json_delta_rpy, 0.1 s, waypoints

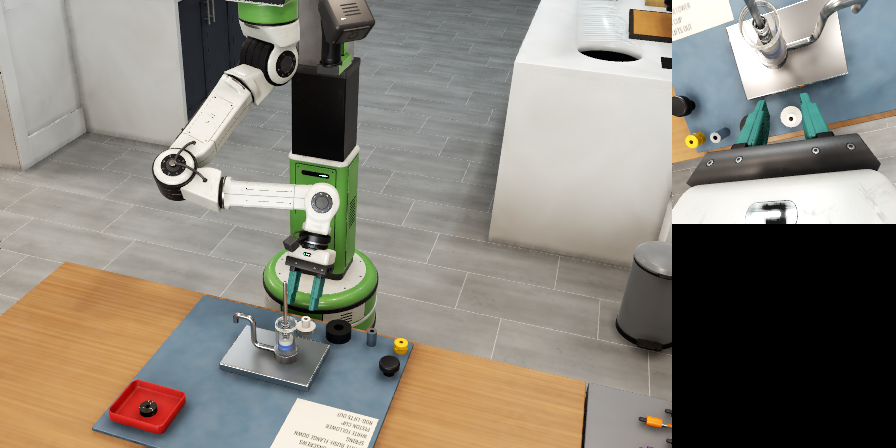R 718 234 104, 43 -4 -90, -9 -100 0, 44. Base. Camera 1951 704 1078, -82 -27 -51, -32 95 2

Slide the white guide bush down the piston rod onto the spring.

{"arm": {"position": {"x": -37.3, "y": -1.2, "z": -36.2}, "rotation": {"roll": -0.1, "pitch": 0.4, "yaw": -0.5}}, "base": {"forward": 0.0, "left": 0.9, "turn_left": 0.0}}
